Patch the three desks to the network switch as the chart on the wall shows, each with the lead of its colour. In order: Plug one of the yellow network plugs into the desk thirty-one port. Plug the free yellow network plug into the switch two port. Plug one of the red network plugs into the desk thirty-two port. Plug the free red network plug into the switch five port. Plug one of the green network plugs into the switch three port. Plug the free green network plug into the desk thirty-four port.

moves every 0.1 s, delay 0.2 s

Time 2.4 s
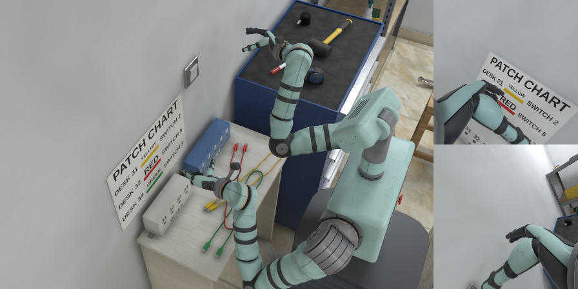C550 R523738568404521518517497598080t513490603i518589604m503590605e552796505 L483789479479528594598499522061t513511603i513411604m505464563e527839403

L538515529458522531500
L540528523448526539500e463466488
L534540509440527544500e461458484
L522547493436527546500e464454483
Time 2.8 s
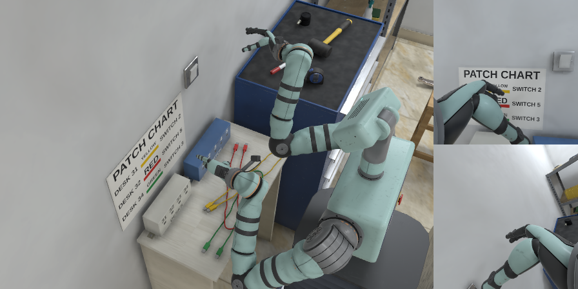C550 R523738569404521518517497598080t513490603i518589604m503590605e552796505 L499799489481570568587545479061t513511603i513411604m505464563e515829401

L508547478436525544500e468452482
L495541467440522539500e474454482
L487531462446517532500e481459483
L485520466457512523500e487467487
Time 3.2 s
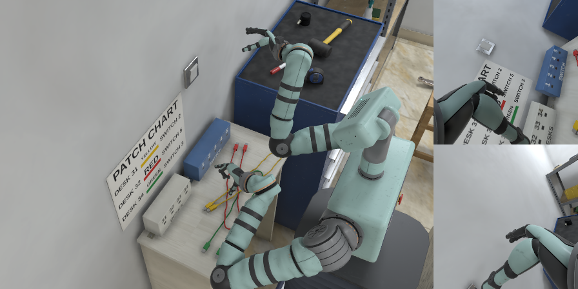C550 R523738568404521518517497598080t513490603i518589604m503590605e552796505 L501819479438579505534532412061t513511603i513411604m505464563e502810393

L489510476471508514500e492477491
L495503488486503507500e496489496
L499499496
L501499500499500500500
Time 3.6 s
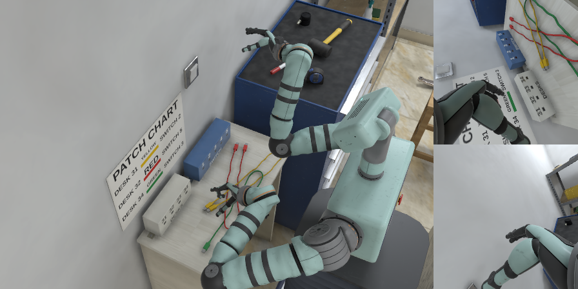C550 R523738568404521518517497598080t513490603i518589604m503590605e552796505 L495825468420557483518496402061t513511603i513411604m505464563e498800389

hold
hold
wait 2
L502497500
L503496500
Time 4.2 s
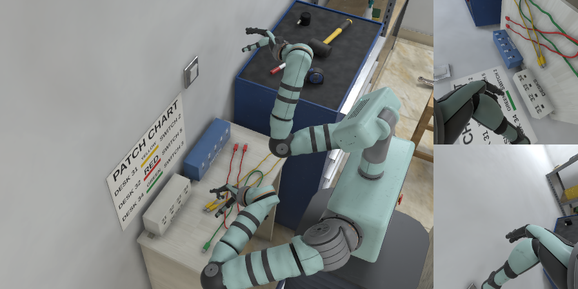C550 R523738568404521518517497598080t513490603i518589604m503590605e552796505 L495825468420557482518495402061t513511603i513411604m505464563e498799389

hold
hold
L504506508500497499500t500498501i500506502
L507515517501494498500t500493501i500512501
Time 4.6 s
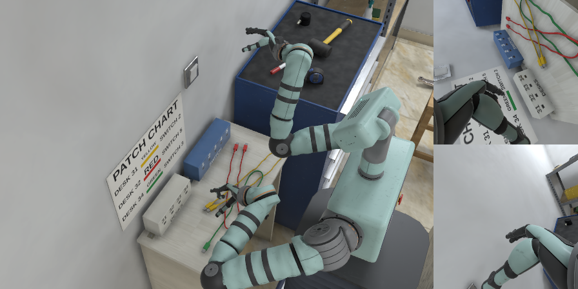C550 R523738568404521518517497598080t513490603i518589604m503590605e552796505 L496825468420557482518495402061t513511603i513411604m505464563e498800389

L509521526502492499500t500488501i500515501
L511525532502491499500t500488501i500511500
L512527534502490498500i500510500
L513527534503490498500t500495499i500512500e519523540
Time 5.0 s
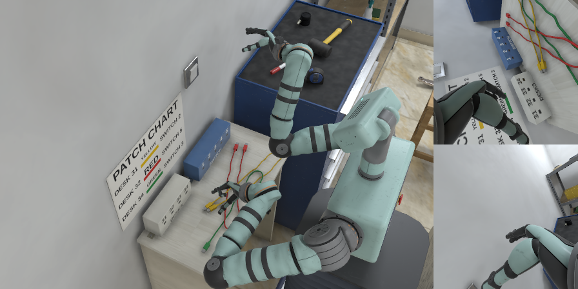C550 R523738568404521518517497598080t513490603i518589604m503590605e552796505 L499834478424559474530496405043t513500606i513426605m505464563e503812404

L513526533503490498500t500497498i500511500e520517539
L512524533503491498500t500493499i500505500e521513538
L511520531503492499500t500490500i500505500e520508534
L510515528502493499500t500489500i500503500e518505531
